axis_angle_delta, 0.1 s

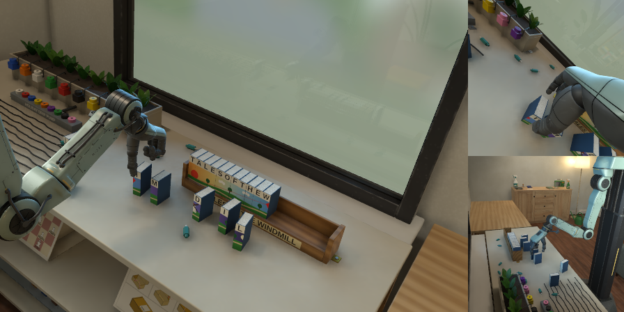R 567 42 860, 0 0 -100, 98 20 0, 52, tips 19 8 149, 19 105 150, 8 53 89, -13 48 80. Base. Camera -246 -746 1591, 73 44 -52, 57 -81 12

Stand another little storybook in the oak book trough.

position: 0.0 0.0 -1.6; rotation: 0.22 -0.92 0.33 0.1; gripper: 4.0; thumb: 0.0 1.0 0.0; index: 0.0 -0.9 0.0; middle: 0.0 0.0 -0.1; ring: 0.0 0.0 0.0
base: 0.0 0.0 0.0
